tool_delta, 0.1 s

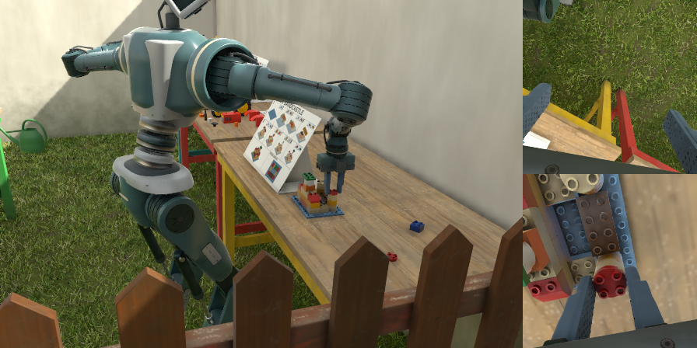R 241 575 1306, 0 100 1, 97 0 24, 31. L -379 370 1725, 0 100 0, -63 0 77, 110. Base. Camera 653, 1 37 93, 100 -2 0

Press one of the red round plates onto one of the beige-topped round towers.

R499499509500500500469 L499500500500500500500 B500500500
